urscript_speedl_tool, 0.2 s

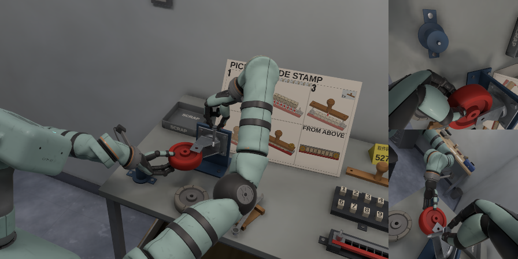R 74 597 816, 0 100 0, -90 0 44, 2, tips 13 29 104, 14 50 105, 6 37 53. L -43 733 833, 93 -3 36, -2 -100 -2, 24, tips 12 -22 104, 17 -58 105, 3 -58 105. Base. Camera 1682, 2 60 80, 100 -3 0

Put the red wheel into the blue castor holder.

speedl(in_tool([0.000, 0.000, 0.000, 0.00, 0.00, 0.00]), a=5) # right
rq_move(255) # right
set_thumb([0.000, 0.000, 0.000]) # right
set_index([0.000, 0.000, 0.000]) # right
set_middle([0.000, 0.000, 0.000]) # right
speedl(in_tool([0.000, 0.002, 0.004, 0.08, -0.03, -0.05]), a=5) # left
rq_move(229) # left
set_thumb([0.000, 0.000, 0.000]) # left
set_index([0.000, 0.000, 0.000]) # left
set_middle([0.000, 0.000, 0.000]) # left
set_base([0.000, 0.000, 0.00])
